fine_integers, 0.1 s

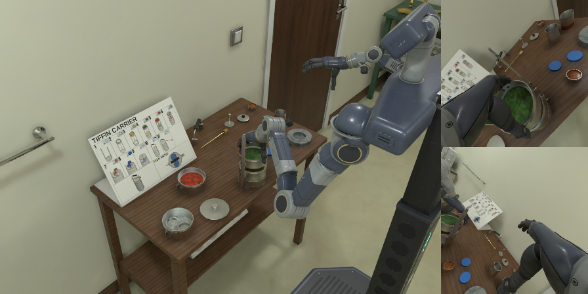R 472 -270 358, 41 29 -86, 71 49 50, 96, tips 15 -28 114, 22 121 114, 4 121 116, -13 122 112, -28 115 94. L 516 75 150, 0 1 -100, -96 26 0, 96, tips 15 13 122, 22 -112 120, 5 -111 124, -12 -108 121, -28 -104 103. Base. Camera -309 1178 1255, 53 -58 -62, -74 -68 0
47238,-26959,35813,13068,25054,6807,9600,1504,-2778,11377,2156,12098,11406,411,12139,11559,-1277,12198,11197,-2772,11546,9373,51594,7478,14981,-19009,24911,68,9600,1521,1334,12208,2168,-11214,12041,468,-11106,12413,-1219,-10754,12124,-2807,-10354,10251,0,0,0

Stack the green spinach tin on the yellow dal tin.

47197,-26957,35856,13060,25045,6813,9600,1500,-2780,11374,2157,12127,11396,410,12123,11564,-1273,12182,11211,-2834,11801,9107,51683,7468,13861,-18990,24895,35,9493,1125,-364,12407,1770,-9913,12441,523,-9491,12609,-879,-9718,12334,-2808,-10395,10207,-7,2,-1
